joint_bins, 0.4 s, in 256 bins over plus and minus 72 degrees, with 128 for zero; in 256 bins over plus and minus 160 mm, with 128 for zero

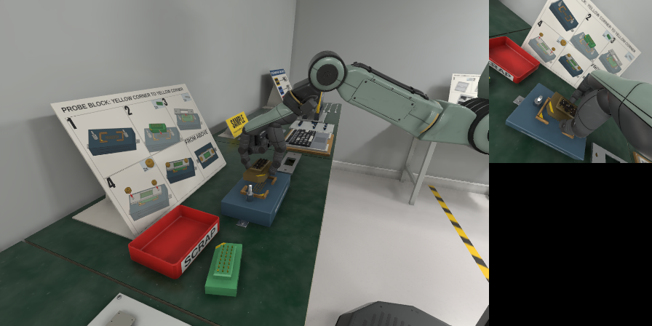R joints -30 1 111 -9 -76 14, 517 237 100, 0 0 -100, 96 27 0, 27, tips 19 24 148, 19 87 150, 8 52 81, -13 49 72. Torso joints 729. Camera 206 703 353, 56 -72 -40, -78 -62 3

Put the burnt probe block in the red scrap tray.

113 140 123 112 116 150 27 128 128 128 128 128 128 128 128 126 128 129 126 128
